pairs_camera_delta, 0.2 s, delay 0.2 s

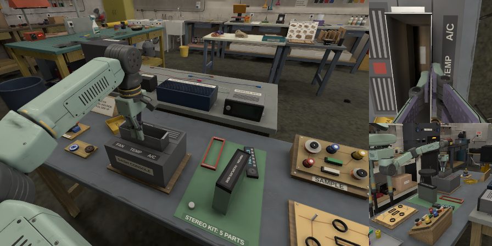R -155 36 588, 1 82 58, -41 53 -75, 2. Base. Camera 545, 0 -82 -57

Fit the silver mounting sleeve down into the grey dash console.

position x=+0 y=+22 z=+16 rotation rx=+0.0 ry=+0.0 rz=-0.1 grip=-1 | base forward=+0 left=+0 turn_left=+0.0
